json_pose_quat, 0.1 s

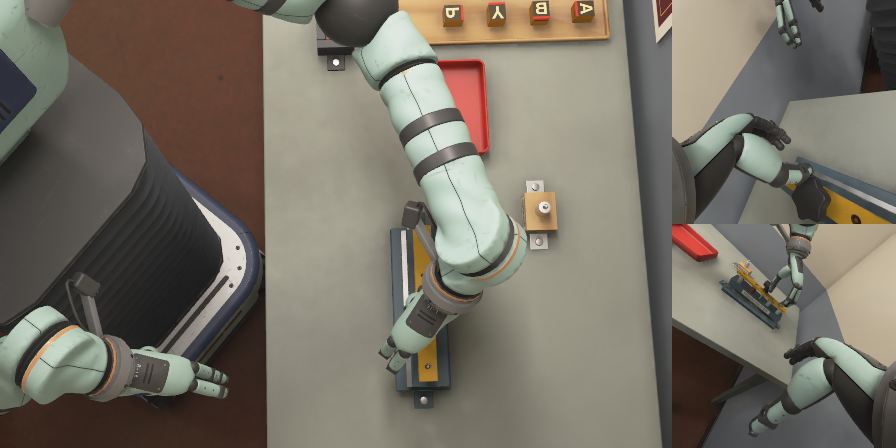R 329 -42 145, 0 0 -100, 91 42 0, 81, tips 13 -10 103, 18 89 104, 3 90 105. L 502 160 110, 0 -1 -100, -12 99 0, 39, tips 24 -15 104, 20 -67 105, 5 -67 105. Base. Camera 492 39 1223, -12 15 -98, 78 63 0
{"right": {"position": [0.329, -0.042, 0.145], "rotation": [0.001, -0.536, -0.844, -0.001], "gripper": 0.081, "thumb": [0.013, -0.010, 0.103], "index": [0.018, 0.089, 0.104], "middle": [0.003, 0.090, 0.105]}, "left": {"position": [0.502, 0.160, 0.110], "rotation": [0.001, 0.061, -0.998, 0.003], "gripper": 0.039, "thumb": [0.024, -0.015, 0.104], "index": [0.020, -0.067, 0.105], "middle": [0.005, -0.067, 0.105]}, "base": [0.000, 0.000, 0.000]}

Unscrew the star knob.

{"right": {"position": [0.331, -0.042, 0.144], "rotation": [0.002, -0.536, -0.844, 0.000]}, "left": {"position": [0.510, 0.169, 0.109], "rotation": [0.000, 0.000, -1.000, 0.001], "gripper": 0.038, "thumb": [0.015, -0.015, 0.104]}}
